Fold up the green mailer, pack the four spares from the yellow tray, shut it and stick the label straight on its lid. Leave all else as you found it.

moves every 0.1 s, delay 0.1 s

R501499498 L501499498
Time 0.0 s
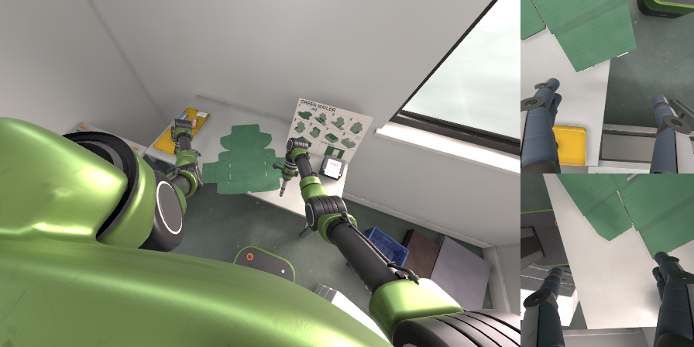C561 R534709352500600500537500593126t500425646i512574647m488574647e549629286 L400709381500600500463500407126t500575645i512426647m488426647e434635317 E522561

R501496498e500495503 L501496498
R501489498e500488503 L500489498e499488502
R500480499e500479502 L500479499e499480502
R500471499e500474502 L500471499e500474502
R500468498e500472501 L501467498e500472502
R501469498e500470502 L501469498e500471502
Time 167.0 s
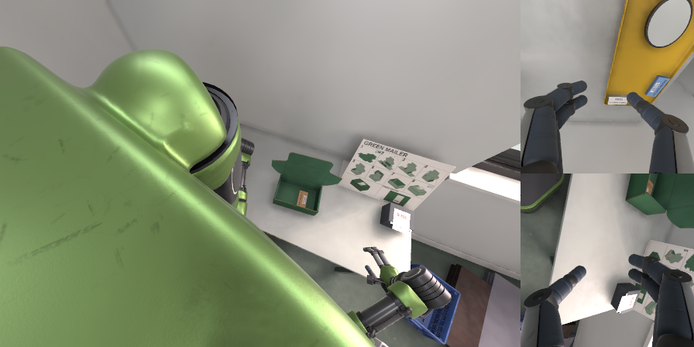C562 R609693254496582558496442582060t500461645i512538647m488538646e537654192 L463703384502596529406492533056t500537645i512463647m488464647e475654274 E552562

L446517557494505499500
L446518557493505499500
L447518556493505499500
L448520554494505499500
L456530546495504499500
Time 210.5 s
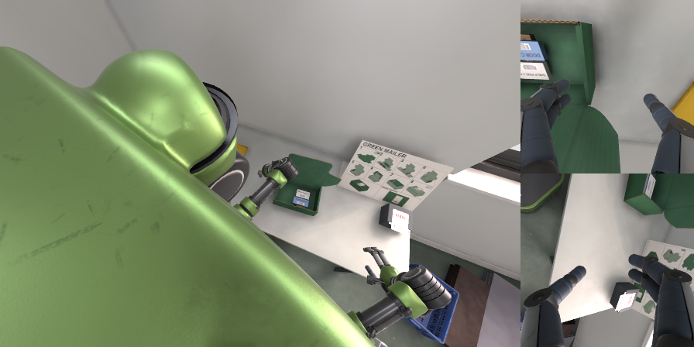C562 R609693254496582558496442582060t500461645i512538647m488538646e537654193 L511708351507599516407501536105t500562645i512440647m488440646e465653272 E552562

L425490520499497502500
L425491520499498502500
L424491520499498503500
L424493520499498503500
L424496520
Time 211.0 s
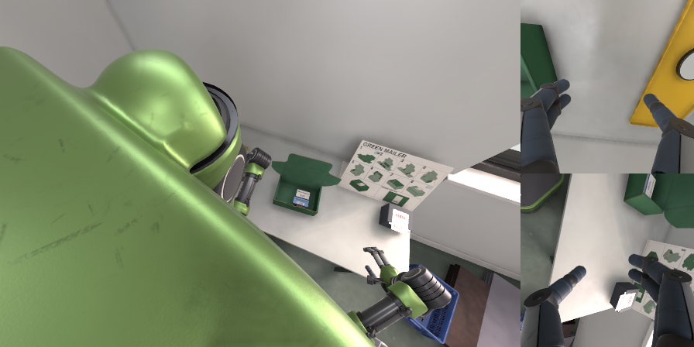C562 R609693254496582558496442582060t500461645i512538647m488538646e537654193 L482704359505599513406501533105t500562645i512440647m488440646e469652263 E552562

L424501520500498502500
L424508519500498501500
L425515518
L426523517502499500500
L430531515
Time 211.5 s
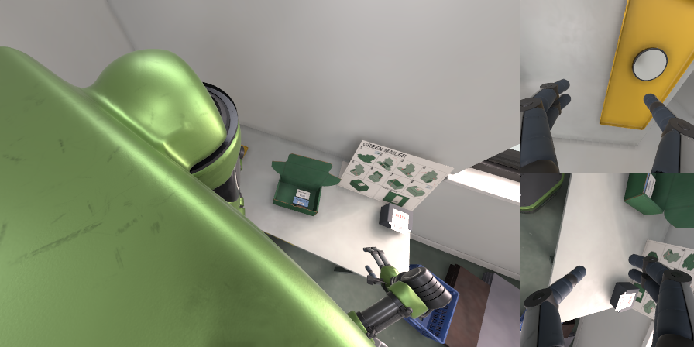C562 R609693254496582558496442582060t500461645i512538647m488538646e537654193 L453705366504599512405500531105t500562645i512440647m488440646e477653268 E552562

L441542512503499500500
L455550509
L473541506
L486526503501500500500
hold
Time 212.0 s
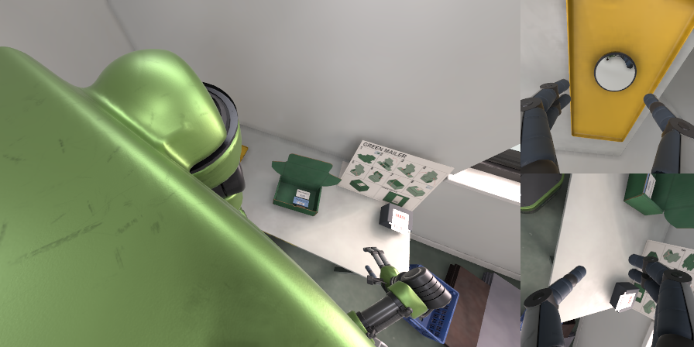C562 R609693254496582558496442582060t500461645i512538647m488538646e538654192 L432720370504599514405500530105t500562645i512440647m488440646e478654277 E552562

hold
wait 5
L500500499
hold
hold
L498516498
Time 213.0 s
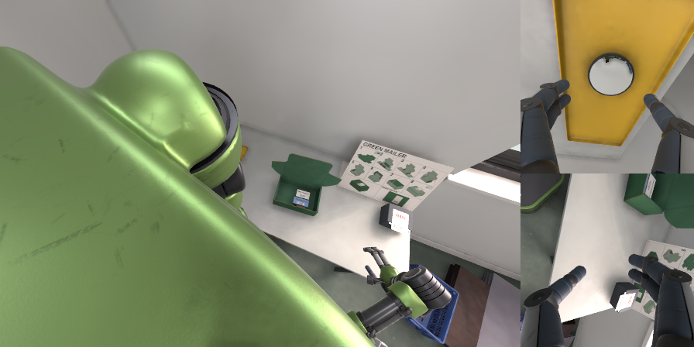C562 R609693254496582558496442582060t500461645i512538647m488538646e537654192 L430723371504599515405500530105t500562645i512440647m488440646e477654279 E552562

L496532497
L495541497
L497538498
L498525499
hold
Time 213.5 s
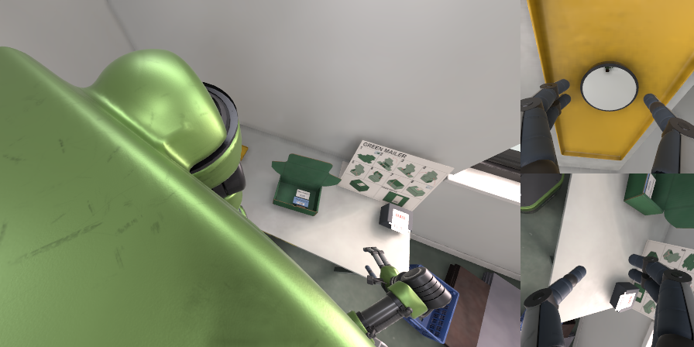C562 R609693254496582558496442582060t500461645i512538647m488538646e538654192 L429735371504599515405500530105t500562645i512440647m488440646e476654281 E552562

L500505499
hold
hold
hold
Lt500494500i500505500m500506500
L500500500
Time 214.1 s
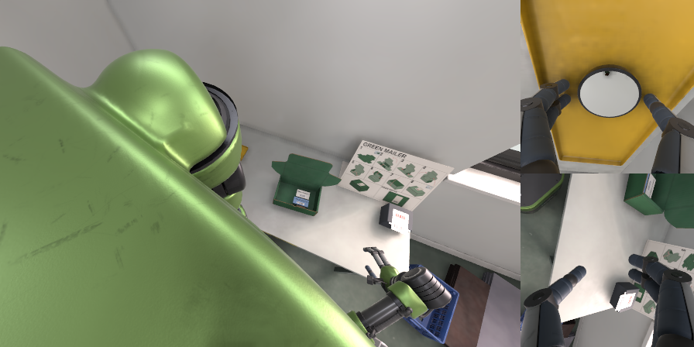C562 R609693254496582558496442582060t500461645i512538647m488538646e537654192 L429737371505599515405500530105t500562645i512440646m488440646e476654282 E552562

Li500506500m500506500
Lt500494500i500506500m500506500
Lt500494500i500506500m500506500
L499499499t500494500i500507500m500506500
Lt500494500i500507500m500506500
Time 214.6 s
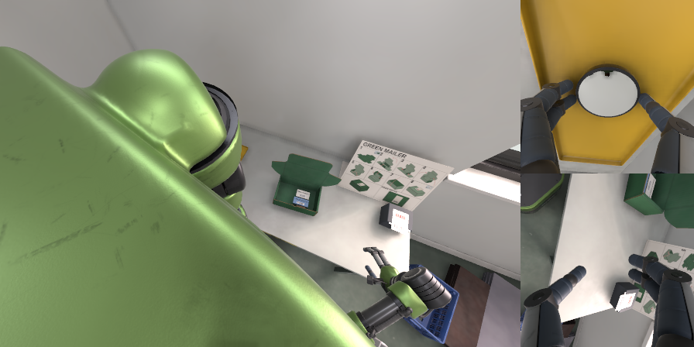C562 R609693254496582558496442582060t500461645i512538647m488538646e537654192 L430737371505599515405500530088t500553645i512446646m488449646e476654282 E552562

Lt500499500i500507500m500501500
Li500507500
L500496499t500498501i500502501m500502501
L502483498t500493501i500503501m500505501
L507468497t500488500i500506501m500507500
